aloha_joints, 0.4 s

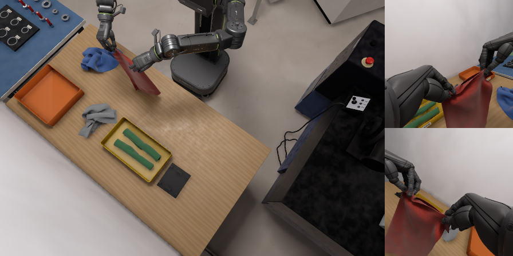R joints 113 35 -91 81 -93 52 -130, 649 -74 1166, 18 40 -90, 96 13 25, 0, tips 15 37 105, 18 46 107, 2 41 105, -11 38 103, -23 40 92. L joints 113 33 -97 74 111 -41 32, 656 48 1166, 7 -57 -82, -93 26 -26, 0, tips 5 -40 102, 18 -37 104, 4 -52 105, -10 -48 102, -23 -42 92. Torso joints 649. Base. Camera 998 574 2095, -24 -16 -96, -55 84 0
[1.979, 0.568, -1.687, 1.285, 1.943, -0.714, 0.553, 0.00, 0.005, -0.040, 0.102, 0.018, -0.037, 0.104, 0.004, -0.052, 0.105, -0.010, -0.048, 0.102, -0.023, -0.042, 0.092, 1.977, 0.604, -1.591, 1.418, -1.627, 0.912, -2.269, 0.00, 0.015, 0.037, 0.105, 0.018, 0.046, 0.107, 0.002, 0.041, 0.105, -0.011, 0.038, 0.103, -0.023, 0.040, 0.092, 0.649, 0.000, 0.000, 0.000]

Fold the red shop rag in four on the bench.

[1.981, 0.568, -1.691, 1.284, 1.939, -0.717, 0.557, 0.00, 0.018, -0.072, 0.081, 0.015, -0.019, 0.093, 0.004, -0.042, 0.100, -0.010, -0.044, 0.100, -0.023, -0.043, 0.092, 1.977, 0.608, -1.591, 1.419, -1.627, 0.912, -2.266, 0.00, 0.019, 0.075, 0.080, 0.016, 0.020, 0.094, 0.004, 0.031, 0.099, -0.011, 0.038, 0.103, -0.023, 0.040, 0.092, 0.649, 0.000, 0.000, 0.000]
